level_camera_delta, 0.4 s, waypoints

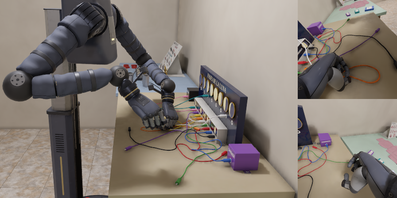R 34 405 977, 24 94 24, 72 0 -70, 10, tips 17 29 107, 18 65 107, 7 43 74, -10 40 66, -21 39 59. L 70 559 1315, -34 94 -9, -42 -7 90, 0, tips 17 -41 108, 19 -51 109, 7 -43 74, -10 -40 66, -22 -39 59. Base. Camera 558, 1 30 96, 100 -2 0

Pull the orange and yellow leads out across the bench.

R501501499500500500501t499500500i500500500m500500500r500500500l500500499 L492502496500500500501t502490493i502509494m500500496r500500496l501499497 B500500500
